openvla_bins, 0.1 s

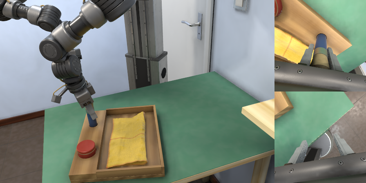R -296 -67 1127, 13 95 29, -96 5 27, 70. L -169 81 929, 30 77 56, -43 -41 80, 35. Camera 601, -9 -87 -49

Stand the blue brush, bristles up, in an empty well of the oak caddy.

128 128 128 128 128 128 162 128 130 129 128 128 128 58
